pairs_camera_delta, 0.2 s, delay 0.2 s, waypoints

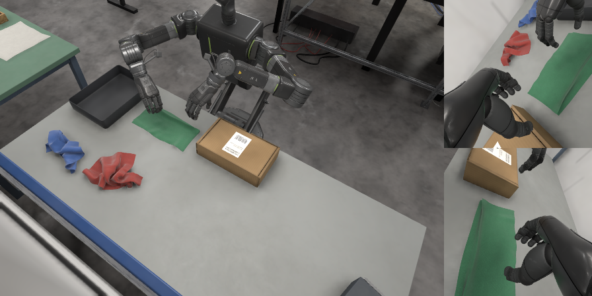R -290 -189 1278, -3 59 80, 56 68 -48, 54, tips 15 13 124, 21 82 125, 4 83 125, -12 83 121, -28 85 109. L -91 -154 1193, -3 59 80, 85 -40 33, 61, tips 15 -9 124, 21 -85 126, 4 -84 125, -13 -85 122, -28 -87 109. Base. Camera 1883, 3 -59 -80

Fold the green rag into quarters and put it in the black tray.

R: position x=+17 y=+28 z=+22 rotation rx=+0.0 ry=-5.9 rz=-8.9 grip=+1 thumb thumb_x=+0 thumb_y=-1 thumb_z=+0 index index_x=+0 index_y=-1 index_z=+0 middle middle_x=+0 middle_y=+0 middle_z=+0 ring ring_x=+0 ring_y=+1 ring_z=+0 little little_x=+0 little_y=+0 little_z=+0 | L: position x=+0 y=+0 z=+0 rotation rx=+0.0 ry=-0.2 rz=+0.0 grip=+1 thumb thumb_x=+0 thumb_y=+0 thumb_z=+0 index index_x=+0 index_y=+0 index_z=+0 ring ring_x=+0 ring_y=+1 ring_z=+0 little little_x=+0 little_y=+0 little_z=+0 | base forward=+0 left=+0 turn_left=+0.0
